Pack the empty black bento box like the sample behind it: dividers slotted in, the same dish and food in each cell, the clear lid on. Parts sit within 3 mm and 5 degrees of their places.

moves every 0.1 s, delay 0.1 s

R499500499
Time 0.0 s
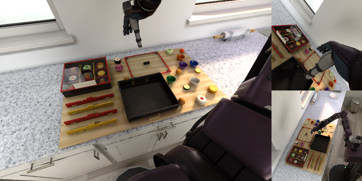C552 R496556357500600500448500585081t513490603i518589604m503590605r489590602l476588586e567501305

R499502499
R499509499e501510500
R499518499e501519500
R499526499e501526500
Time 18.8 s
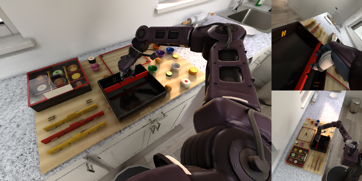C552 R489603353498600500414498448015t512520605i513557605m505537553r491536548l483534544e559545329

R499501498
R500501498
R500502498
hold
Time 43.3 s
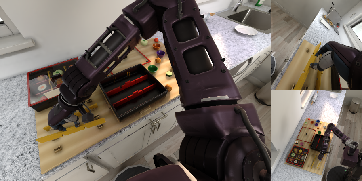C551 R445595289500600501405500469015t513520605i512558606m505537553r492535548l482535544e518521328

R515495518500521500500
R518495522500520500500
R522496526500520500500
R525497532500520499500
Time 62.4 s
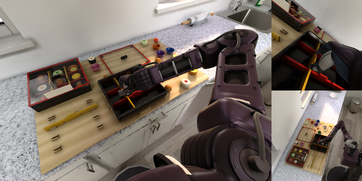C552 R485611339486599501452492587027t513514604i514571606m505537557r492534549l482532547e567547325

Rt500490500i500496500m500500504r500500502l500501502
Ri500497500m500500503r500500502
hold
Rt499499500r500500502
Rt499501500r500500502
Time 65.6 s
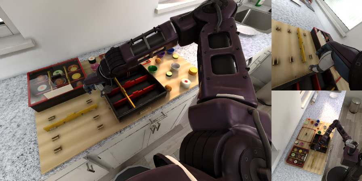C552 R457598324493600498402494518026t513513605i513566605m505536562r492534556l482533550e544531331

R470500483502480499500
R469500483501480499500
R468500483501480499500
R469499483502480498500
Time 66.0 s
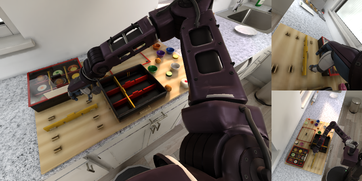C552 R445598318495600498400495492026t513513605i513566605m505536562r492534556l482533550e530528331

R471502483502479498500
R473505484502479499500
R479509488501481499500
R487511492501484499500
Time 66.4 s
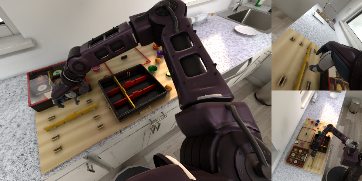C552 R434598312498600499406498466026t513513605i513566605m505536562r492534556l482533550e518534332

R494511495501488500500
R498508497501492500500
R499505498
R499502498500498500500
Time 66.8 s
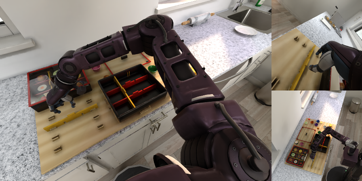C552 R431602310499600500413499450026t513513605i513566605m505536562r492534556l482533550e513541332

hold
hold
R500500499
hold
hold
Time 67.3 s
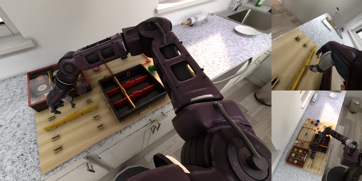C552 R430603310499600500414499448026t513513605i513566605m505536562r492534556l482533550e513542332

hold
R501509498500500499500
R502518497500499498500e495504499
R501523497e494507499
R500520498e497510500
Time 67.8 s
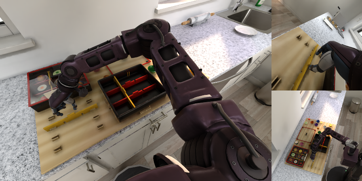C552 R431607310500600500415500448026t513513605i513566605m505536562r492534556l482533550e512543332

R500515498e498509500
R500509499e499505500
R500504499e499504500
hold
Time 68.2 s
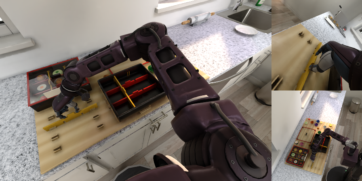C552 R431612309500600500415500448026t513513605i513566605m505536562r492534556l482533550e511546332

hold
hold
R499501499
Ri500499501
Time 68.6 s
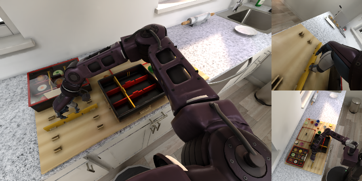C551 R431613310500600500415500448026t513513605i513566605m505536562r492534556l482533550e511547332

hold
hold
R500500499t500505500i500494500
R500499499i500493500
Rt500505500
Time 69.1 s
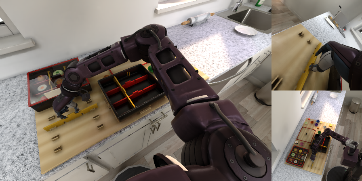C551 R431612310500600500415500448022t513515605i512563606m505536562r492534556l482533550e511547332

R500499499501500500500t500505500i500492500
Ri500492500
Rt500501500i501496499
Rt500506499i501493498r500500499l500500499
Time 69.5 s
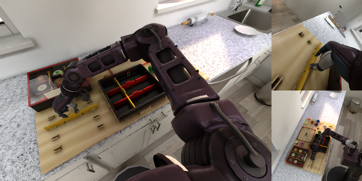C552 R431612310500600500415500448016t513518605i512557607m505536562r492534556l482533550e511546332

Rt501512497i502489496m500500497r500500497l500500498
Rl501500498
R499499498t501513497i502488497r500500497l501500498
R499498498i501488497m500500497l501500498
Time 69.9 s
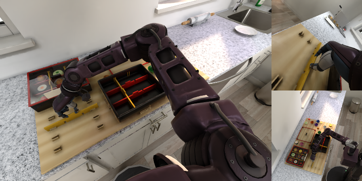C552 R431612310500600500415500448015t513519605i513557605m505536559r492534553l483533548e511546332

R499493498r500500498l500500498
R500487499m500500497r500500498l500500498
R500480499
R500476499m500500497r500500498l500500498
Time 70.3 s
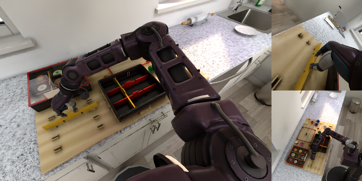C552 R431609310500600500415500448015t513519605i512557605m506537556r492533551l483533546e512545332

R500473498500503500500
R500471498500509500500e504472497
R502475499500515500500m500501499r499501499l500501499
R505482501500519500500
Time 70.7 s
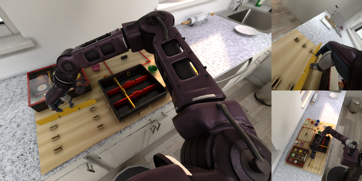C552 R431599310500600500411500454015t513519605i512557605m506537554r492533549l482533544e513538331

R510490505500520500500
R515493509500521500500r500501499l500501499
R522494512500521500500
R528494514500521499500e527481497
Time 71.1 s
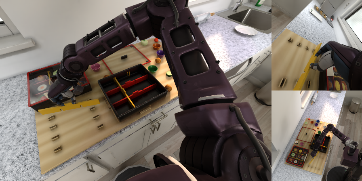C552 R436595312500600500402500479015t513519605i512557605m506538553r491535548l482534543e518527330

R535495518500521499500e537491500
R541496522500521500500
R546497526500521500500e553506501
R549498528500520500500r500501499l500501500e557514500
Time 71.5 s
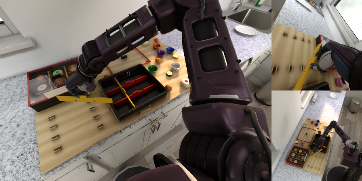C552 R450593320500600500400500507015t513519605i512557605m506538553r492535548l482534543e531522329

R549498527500519499500
R546499525500518499500e552519494
R541500523500518499500e545517491
R539500522500520499500e541518490
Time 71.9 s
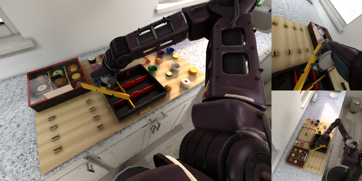C552 R468593331500600500405500532015t513519605i512557605m506538553r492536547l482535543e551527328

R537499521501520499500e535511488
R537499520501521500500e535512486
R537500521501521500500e531517486
R537500521500521500500
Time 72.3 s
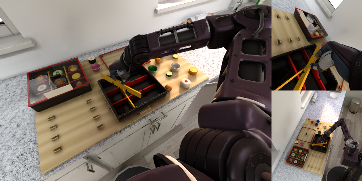C552 R483593339500600500417500556015t513519605i512557605m506538553r492536547l482535543e566533324

R537500521500520499500
R537500521500520499500
R532502518500518499500
R523505513500516500500
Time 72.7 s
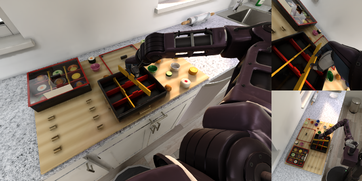C552 R497593348501600500435501576015t513519605i512557605m506538553r492536547l482535543e577539318

R513507508501512500500
R505506503501508499500
R501504500500505499500
hold
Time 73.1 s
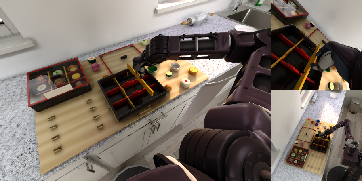C552 R502595351501600500447500585015t513519605i512557605m506538553r492536547l482535543e580542316

R499501499
hold
hold
Rt500512497l501499501
hold
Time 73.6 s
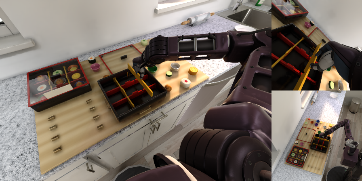C552 R502596351501600500449501586015t513519605i512557605m506538553r492536547l482535543e580542316

hold
Rl501499501
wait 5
R499502500499500500500
R499504500498500499500
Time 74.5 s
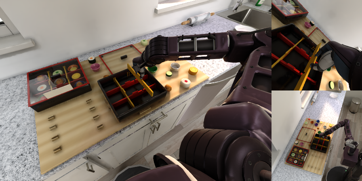C552 R502596351501600500448501586015t513519604i512557605m506538553r492536547l483534544e580542316

R499505500
R499504499
R499503500
R499502500
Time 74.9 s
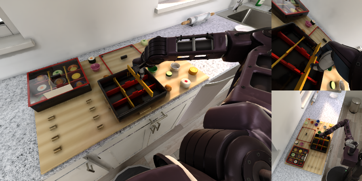C552 R502597351502600498448503586015t513519604i512557605m506538553r492536547l483534544e579542317

R498502501
hold
R499501500501500501500
R499501499502500501500
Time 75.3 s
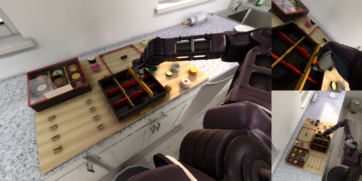C552 R502598352502600498449503586016t512519604i512556605m506538553r492536547l483534544e578542317

R500502499502500501500
R499502499502500501500
R500501498
R500501498
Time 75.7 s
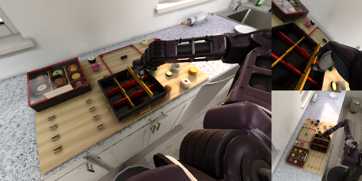C551 R502599352501600500448500586016t512518604i512556605m506538553r492536547l483534544e579543317

R500502498501500500500
R499503499
hold
hold
